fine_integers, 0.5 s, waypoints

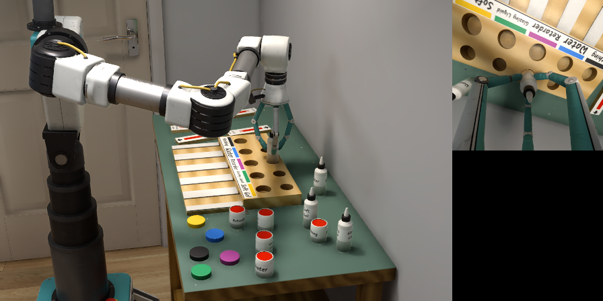R 594 -24 77, -1 2 -100, 6 100 2, 28, tips 0 -19 198, 18 11 199, -17 11 198. Base. Camera 316 -1632 842, 8 90 -43, 100 -9 -1
59395,-2435,7658,-930,-31312,-272,2751,0,-1874,19832,1765,1124,19871,-1738,1142,19842,0,0,0

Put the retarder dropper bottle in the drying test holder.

59382,-2352,6237,-921,-31312,-266,1259,0,-733,19487,-111,169,19169,38,231,19174,1,2,0
